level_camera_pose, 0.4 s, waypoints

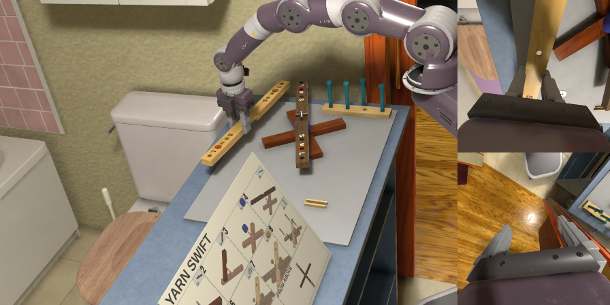R 589 767 1627, 0 100 0, -96 0 -30, 94. L -126 992 1551, 0 100 0, 83 0 -55, 34. Base. Camera 1078, -9 57 82, 99 16 0
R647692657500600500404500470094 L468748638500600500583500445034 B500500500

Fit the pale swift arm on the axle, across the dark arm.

L472734638500600500579500439000
